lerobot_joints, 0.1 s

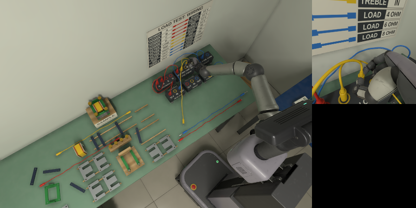R joints 105 35 30 76 30 32 -5, 685 -277 99, 61 32 -72, 48 -88 1, 2, tips 15 27 90, 16 46 92, 5 38 52, -8 36 47. Torso joints 796. Base. Camera 224 442 1329, 28 -28 -92, -68 -73 1
{"j1.pos": 105.0, "j2.pos": 35.2, "j3.pos": 30.2, "j4.pos": 75.8, "j5.pos": 30.4, "j6.pos": 31.9, "j7.pos": -4.6, "grip.pos": 2, "thumb_x.pos": 14.8, "thumb_y.pos": 27.2, "thumb_z.pos": 90.2, "index_x.pos": 15.6, "index_y.pos": 45.6, "index_z.pos": 91.9, "middle_x.pos": 5.4, "middle_y.pos": 37.7, "middle_z.pos": 52.2, "ring_x.pos": -8.2, "ring_y.pos": 36.0, "ring_z.pos": 47.1, "t1.pos": 796.2, "forward.pos": 0.0, "left.pos": 0.0, "turn_left.pos": 0.0}

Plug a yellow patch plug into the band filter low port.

{"j1.pos": 104.1, "j2.pos": 35.6, "j3.pos": 31.0, "j4.pos": 76.4, "j5.pos": 27.1, "j6.pos": 33.9, "j7.pos": -2.8, "grip.pos": 0, "thumb_x.pos": 15.6, "thumb_y.pos": 35.2, "thumb_z.pos": 86.3, "index_x.pos": 16.7, "index_y.pos": 37.7, "index_z.pos": 86.9, "middle_x.pos": 5.4, "middle_y.pos": 37.8, "middle_z.pos": 52.1, "ring_x.pos": -8.1, "ring_y.pos": 36.0, "ring_z.pos": 47.0, "t1.pos": 796.2, "forward.pos": 0.0, "left.pos": 0.0, "turn_left.pos": 0.0}
